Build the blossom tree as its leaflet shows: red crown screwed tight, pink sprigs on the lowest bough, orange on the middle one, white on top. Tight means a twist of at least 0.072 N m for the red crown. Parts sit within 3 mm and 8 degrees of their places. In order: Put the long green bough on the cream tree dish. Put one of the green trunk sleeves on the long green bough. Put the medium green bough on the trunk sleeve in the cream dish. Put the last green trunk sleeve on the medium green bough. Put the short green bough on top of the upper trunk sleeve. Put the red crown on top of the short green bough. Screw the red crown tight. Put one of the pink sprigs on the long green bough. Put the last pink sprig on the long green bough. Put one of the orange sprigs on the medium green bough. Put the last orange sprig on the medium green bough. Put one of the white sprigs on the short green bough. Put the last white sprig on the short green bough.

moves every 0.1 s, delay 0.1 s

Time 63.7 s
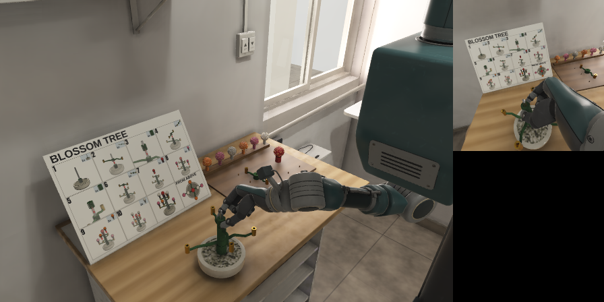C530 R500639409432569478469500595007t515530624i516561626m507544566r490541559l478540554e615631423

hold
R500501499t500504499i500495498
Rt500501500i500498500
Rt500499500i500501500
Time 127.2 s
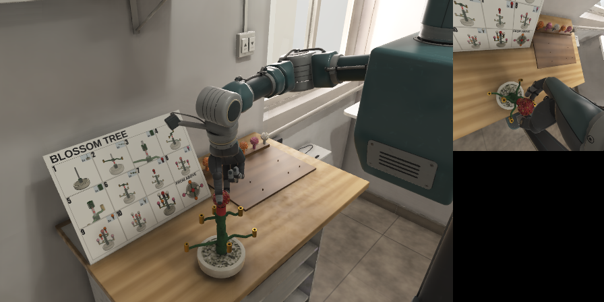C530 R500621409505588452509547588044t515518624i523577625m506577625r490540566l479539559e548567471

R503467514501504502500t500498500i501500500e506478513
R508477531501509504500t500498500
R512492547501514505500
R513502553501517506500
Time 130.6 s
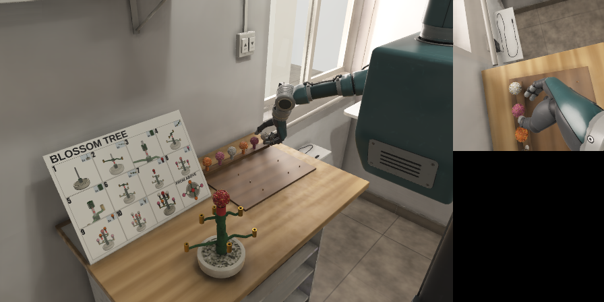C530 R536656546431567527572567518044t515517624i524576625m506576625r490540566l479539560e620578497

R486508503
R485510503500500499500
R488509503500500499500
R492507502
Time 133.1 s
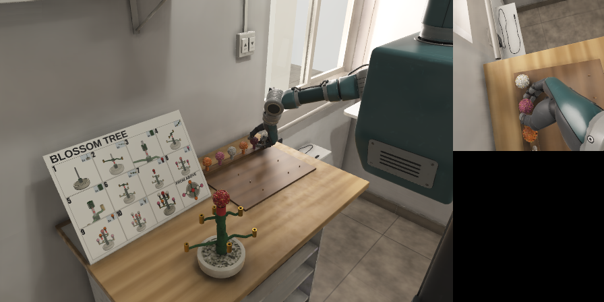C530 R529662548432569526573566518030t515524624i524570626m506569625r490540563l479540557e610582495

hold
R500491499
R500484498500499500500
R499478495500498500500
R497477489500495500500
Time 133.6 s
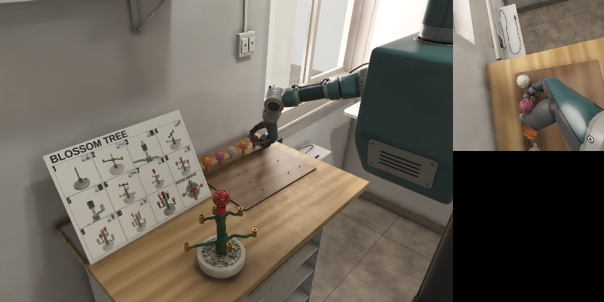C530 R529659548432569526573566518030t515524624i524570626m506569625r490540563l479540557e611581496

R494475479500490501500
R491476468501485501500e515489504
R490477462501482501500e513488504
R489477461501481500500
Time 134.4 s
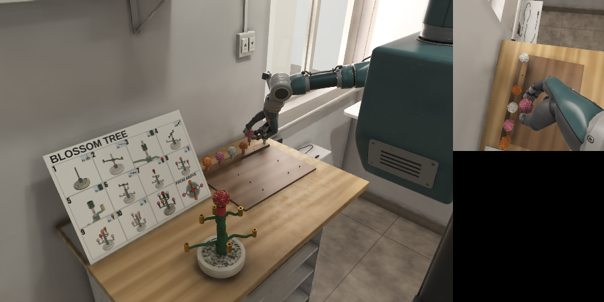C530 R522641524426567497559566546030t515524624i524570626m506569625r490540563l479540557e621574498

R483488456501479501500
R482491453500479501500e493499501
R480493449500478501500e489498502
R479494446501479501500
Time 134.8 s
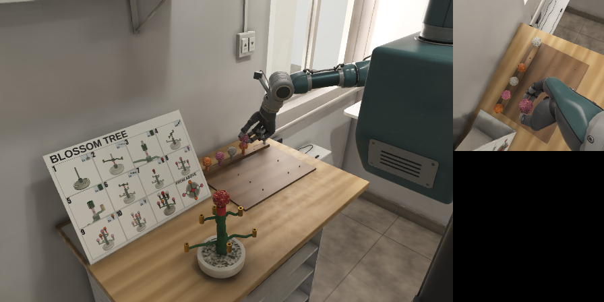C530 R516636506429566476541567562030t515524624i524570626m506569625r490540563l479540557e620573499

R476495442501479501500
R476497440500479500500
R476499441500479500500
R476500443500480501500e470505497
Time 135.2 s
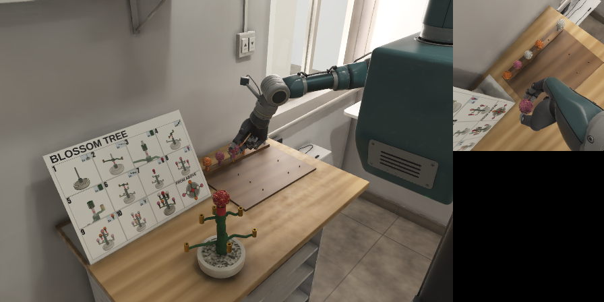C530 R507634483439566456520567572030t515524624i524570626m506569625r490540563l479540557e612575498

R476500443501480501500
R476500443501479501500
R476501443501479501500
R476502445501479501500e462505489
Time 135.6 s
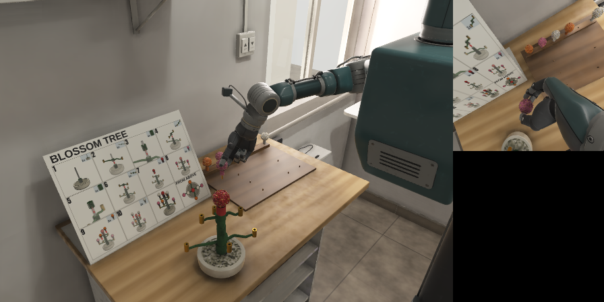C530 R498634459453565441498566575030t515524624i524570626m506569625r490540563l479540557e598578496

R477502447501479500500e461502488
R478502449500479500500e462502486
R479504450500479501500e463504483
R480504452501479501500
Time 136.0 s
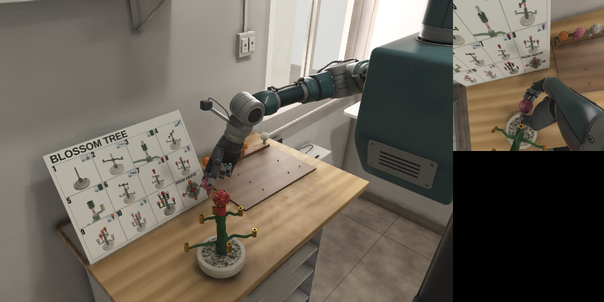C530 R490635437472565430475566571030t515524624i524570626m506569625r490540563l479540557e583579491

R481504455501480501500
R483504460501481501500
R487503469500485501500
R492502479500490500500
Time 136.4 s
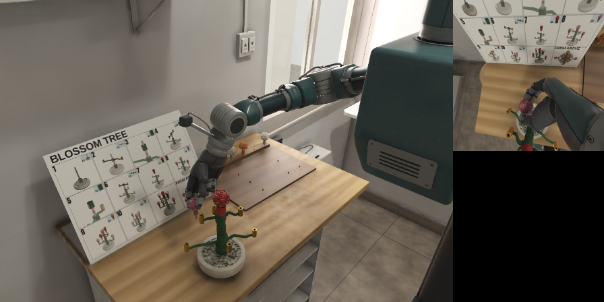C530 R483637419492566425455565561030t515524624i524570626m506569625r490540563l479540557e569581483

R496501489500495500500
hold
R500500498
hold
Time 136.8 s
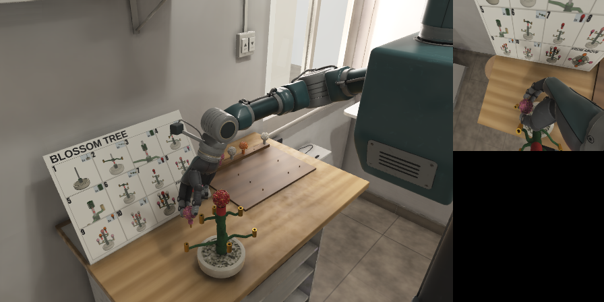C530 R481638414499566424449565557030t515524624i524570626m506569625r490540563l479540557e564581479

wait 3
R501500499
hold
hold
R500500499
hold
R500500498
R499500492
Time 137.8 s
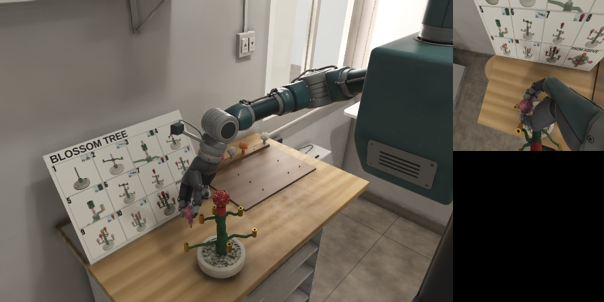C530 R481638414499565424449565557030t515524624i524570626m506569625r490540563l479540557e565582480

R498501486
R497501479501500500500e489500491
R496501476e487500489
R496500477e488500489
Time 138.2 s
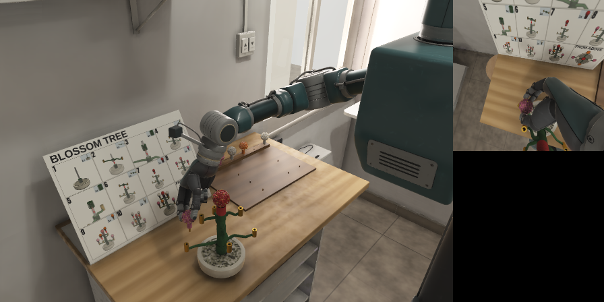C530 R480638409499566425449565557030t515524624i524570626m506569625r490540563l479540557e562582477

R497501483
R499502490
R501504495
R501505498
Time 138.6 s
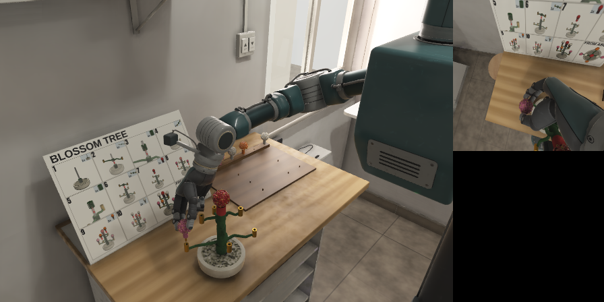C530 R479639402499566425449564557030t515524624i524570626m506569625r490540563l479540557e559582474

R501506498
R501505498
R501505499
hold
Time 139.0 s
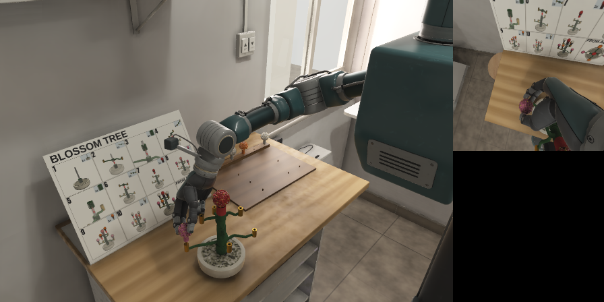C530 R479641402499566425449564557030t515524624i524570626m506569625r490540563l479540557e559584473

hold
R500500499
hold
hold
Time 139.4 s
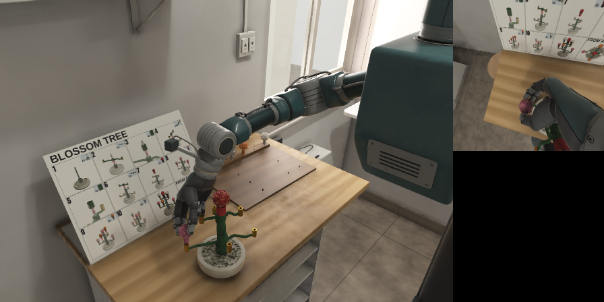C530 R479642402499566425449564557030t515524624i524570626m506569625r490540563l479540557e559584473

hold
R500502499
R500505498
R501507498
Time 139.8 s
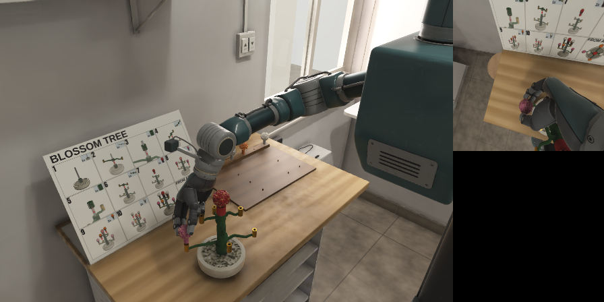C530 R479643402499566425449564557030t515524624i524570626m506569625r490540563l479540557e559584473

R501506498
hold
hold
hold
Rt501502500i500499500
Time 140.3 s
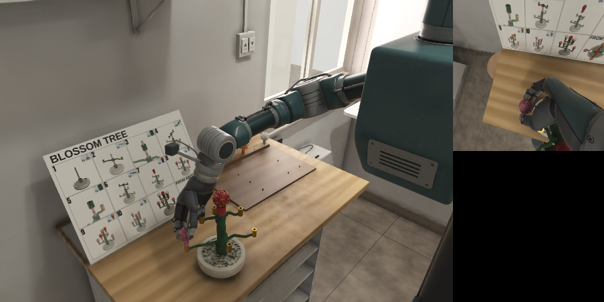C530 R479644401499566425449564557030t515524624i524569626m506569625r490540563l479540557e559585472

Rt500501500i499500500m500499500
Rt500499500i500501500m500501500
Rt500498500i500502500m500502500
Rt500498500i500503500m500503500
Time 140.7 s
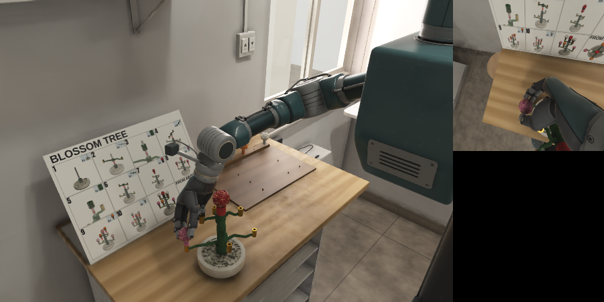C530 R479644401499566425449564557032t515522624i524570626m506569625r490540563l479540557e559585472

Rt500497500i500504500m500504500
Rt500496500i500505500m500506500r500500501l500500501
Rr500500502l500500502
hold
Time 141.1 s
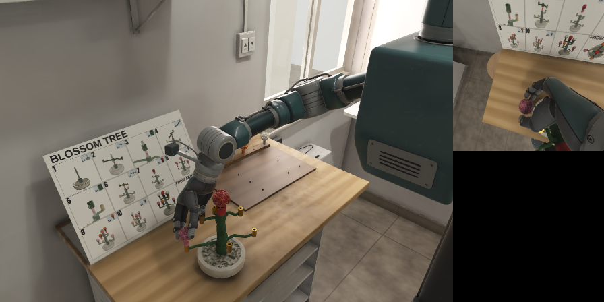C530 R479644401499566425449564557041t515519624i524576626m506575625r490540564l478540557e559585472

R500499500r500500502
R501494505l500499501
R501489512
R501486515
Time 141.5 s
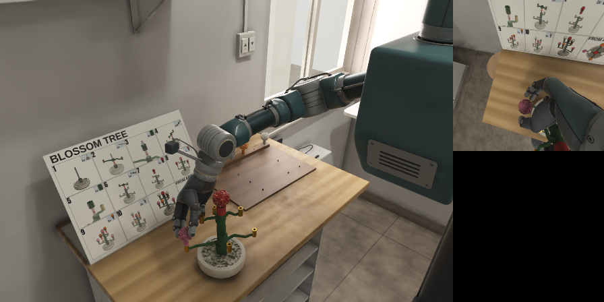C530 R479643403499566425449564557044t515517624i524577626m506576625r490540566l478539559e559585473

R501487513
R500492508
R500497502l501500500
hold
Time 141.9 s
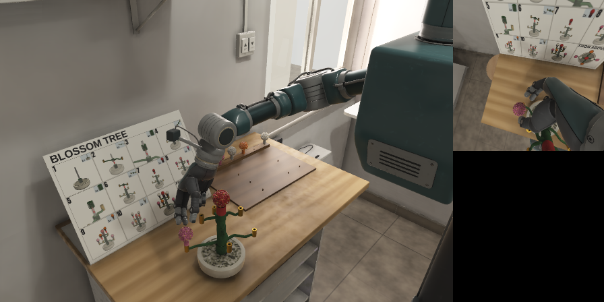C530 R479639408499566425449564557044t515517624i524577626m506576625r490540566l478539559e561582476

hold
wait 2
Re504513495
Re509529488
R501500498e512538482
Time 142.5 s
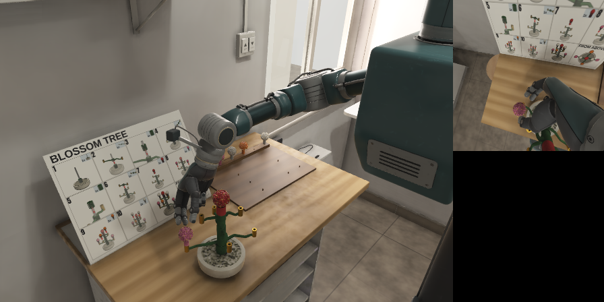C530 R479639408499566425449564557044t515517624i524577626m506576625r490540566l479539559e562584476

R501500498e511538478
Re510536475
R501501498500500500500e509534472
Re508531469
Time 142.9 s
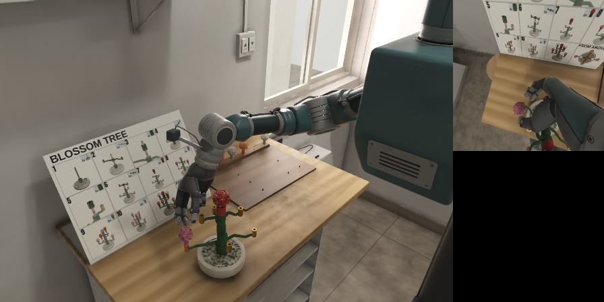C530 R479639408499566425449564557044t515517624i524577626m506576625r490540566l479539559e567599467

Re507529466
R500500498500500500500e505525465
R501501498e503516475
Re501506489
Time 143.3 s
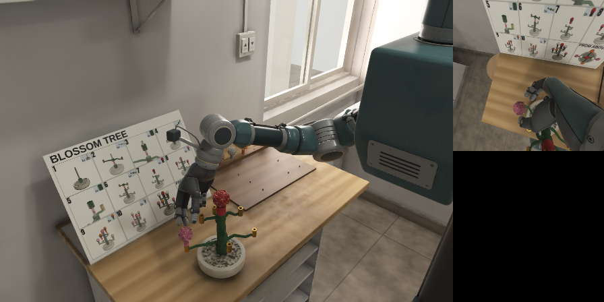C530 R479639408499566425449564557044t515517624i524577626m506576625r490540566l479539559e570611454

hold
R500500500500500500500
hold
R501500501500501500500
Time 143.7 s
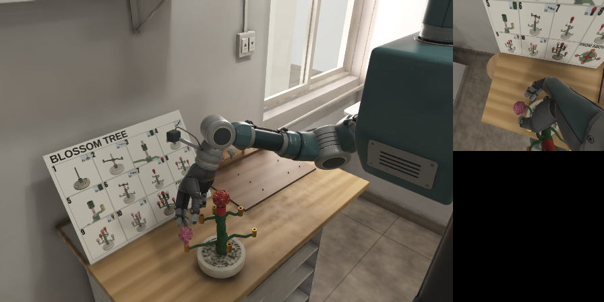C530 R479639408499566425449564557044t515517624i524577626m506576625r490540566l479539559e570613451

R502501507500506500500
R504502515500512500500
R507504523499517500500
R509505528499520499500
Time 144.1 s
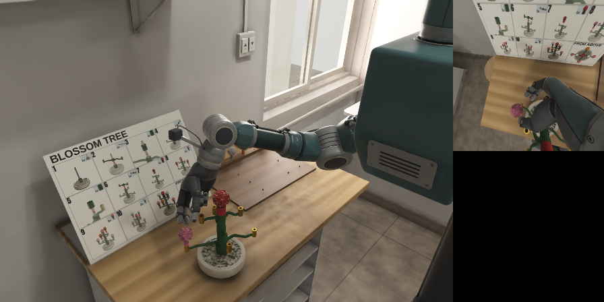C530 R480640411493566425454564561044t515517624i524577626m506576625r490540566l479539559e573614452

R509507532499521499500
R508507533500521499500
R509507535500521500500
R510506537500521500500
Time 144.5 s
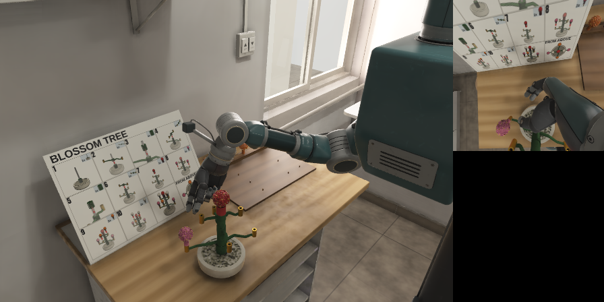C530 R482642424473565429474566571044t515517624i524577626m506576625r490540566l479539559e581617453

R510507538499521500500
R510507540499521499500
R510508542499521499500e516500511
R511508544500521499500e515498514
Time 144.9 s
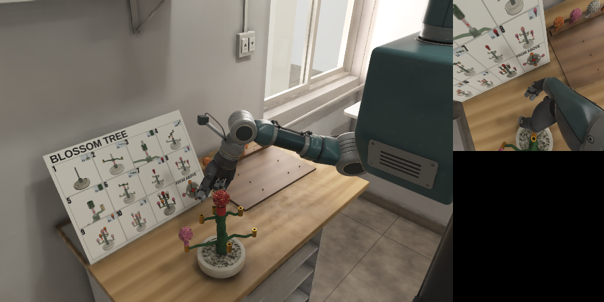C530 R485645441453565440496567574044t515517624i524577626m506576625r490540566l479539559e588620454

R511509547500521499500e514499510
R512508547500521500500e512500505
R512508546499521500500
R512508545499521499500
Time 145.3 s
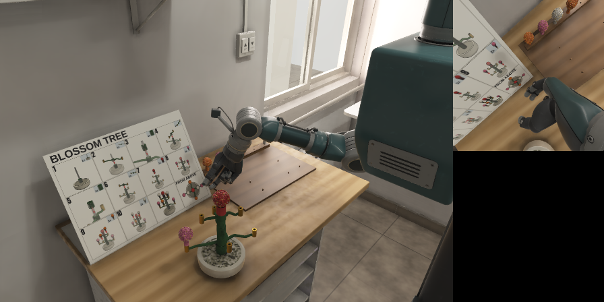C530 R489648461438565455519567572044t515517624i524577626m506576625r490540566l479539559e594619459

R511507544500521499500
R510507543500521499500
R510506540500521500500
R510505538500521500500e498498504
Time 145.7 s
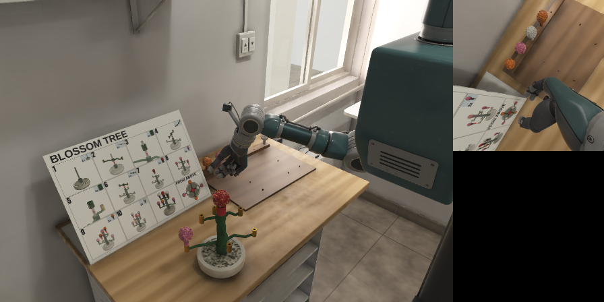C530 R493652480428565475539568562044t515517624i524577626m506576625r490540566l479539559e596619459

R510505536500522499500e496497504
R510504535499522499500
R509504533499521499500
R509503531500521499500
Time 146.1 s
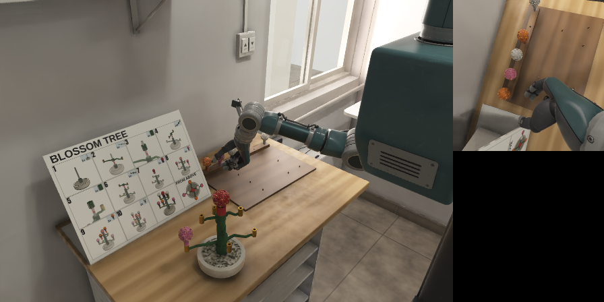C530 R497654497424565496557568547044t515517624i524577626m506576625r490540566l479539559e595619460

R509503529500521499500
R508502526500520500500e489495504
R506501521500517500500e492493508
R505500516500514499500e493493507
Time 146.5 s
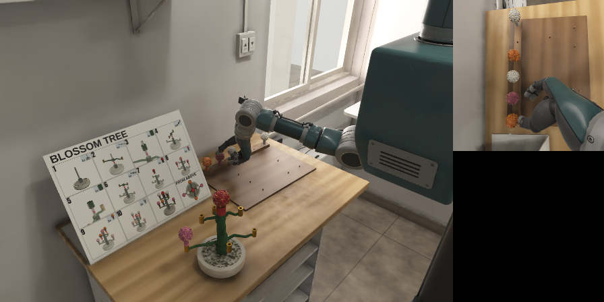C530 R500656511427566517568568528044t515517624i524577626m506576625r490540566l479539559e591617461

R503499508
R501500501
hold
hold
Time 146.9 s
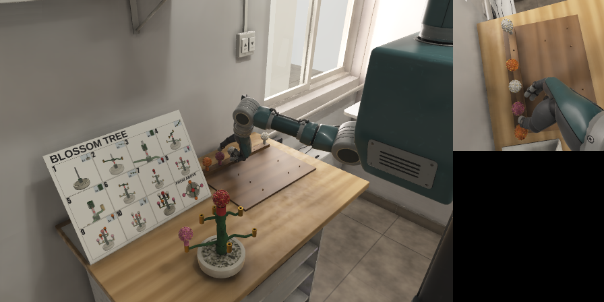C530 R502656516430567526572567519044t515517624i524577626m506576625r490540566l479539559e589616463

hold
R496502501
R492505504
R489507505500500499500
R489508505
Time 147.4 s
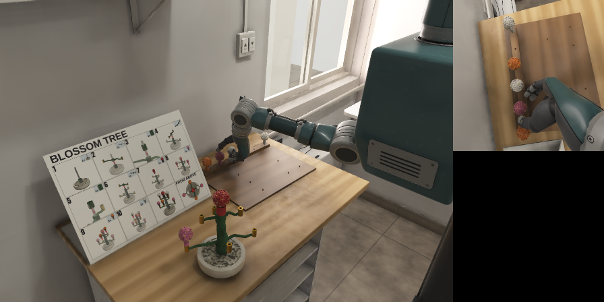C530 R500658517430567526572567519044t515517624i524577626m506576625r490540566l479539559e587615463

R490507503
R493506502
R497504500
hold
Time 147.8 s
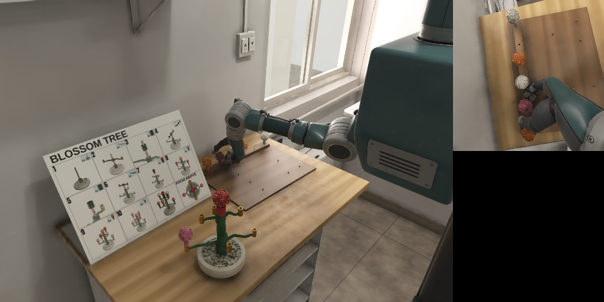C530 R496661519431568526572567519044t515517624i524577626m506576625r490540566l479539559e583613463

hold
hold
R500499499
hold
R499498499
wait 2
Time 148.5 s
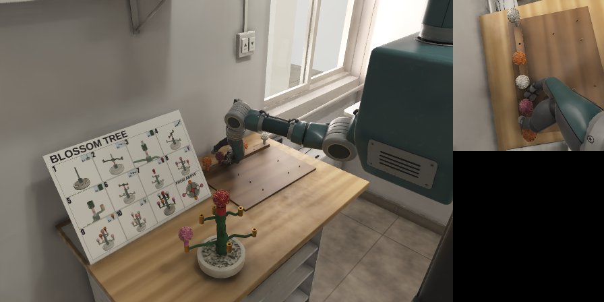C530 R496661519431568526572567519044t515517624i524577626m506576625r490540566l479539559e582613463

hold
Rt500506500i500493500m500495501
Rt500512500i500487500m500489501
Rt500512500i500487500m500488500
Rt500503500i500493499m500494499
Rt501504499i499496499m500498499
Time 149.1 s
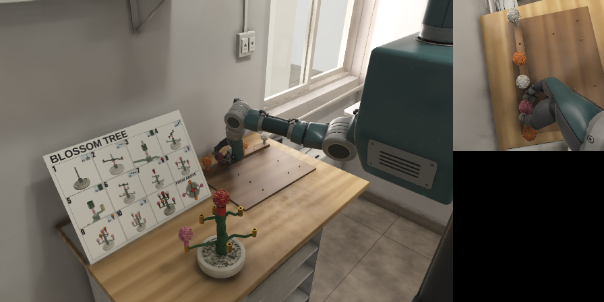C530 R496661519431568526572567519029t515524625i525568627m506568626r490540566l479539559e582612463

Rr500500498l500500499
R500499499i499498499l500501498
Rm500499499r500500497
hold
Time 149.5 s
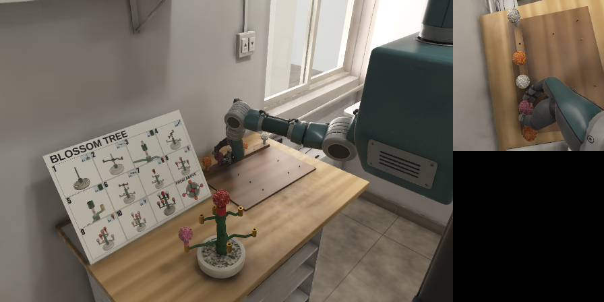C530 R496661519431568526572567519030t515523625i524567626m506568626r490540565l479539558e582612463

hold
R500491499
R500484498
R501480492501497500500
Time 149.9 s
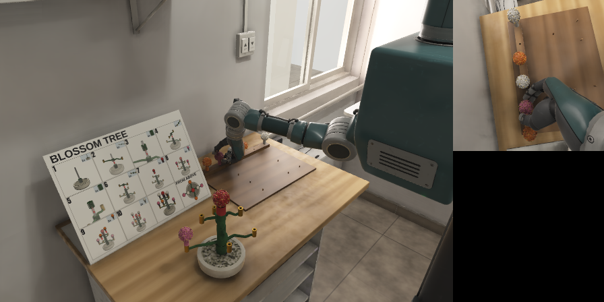C530 R496660519431568526572567519030t515523625i524567626m506568625r490540563l479540557e582612463

R503482484500494500500
R506487470500489501500e519509497
R509493459500485501500e527513494
R511497453500482501500e530514492
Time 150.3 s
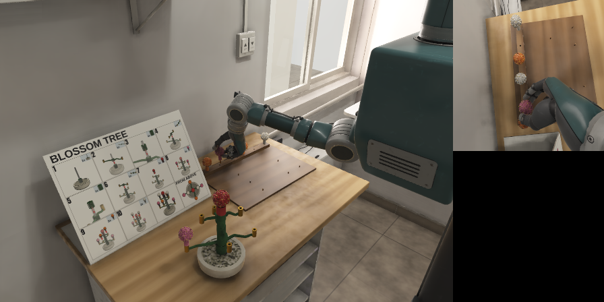C530 R497653513429567520570567525030t515523625i524567626m506568625r490540563l479540557e586614463

R511496453500481501500e529512493
R512495452500480501500
R514494450500480501500
R516492448500480501500
